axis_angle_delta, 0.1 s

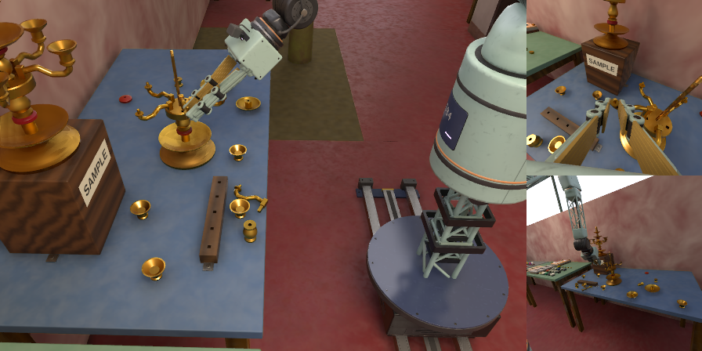R 800 57 232, 71 30 -64, 39 -92 -1, 21. Base. Camera 595 912 784, 3 -74 -67, -100 -4 0

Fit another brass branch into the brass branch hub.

position: 0.3 -0.9 -0.5; rotation: -1.00 -0.04 0.00 0.5; gripper: 0.0
base: 0.0 0.0 0.0
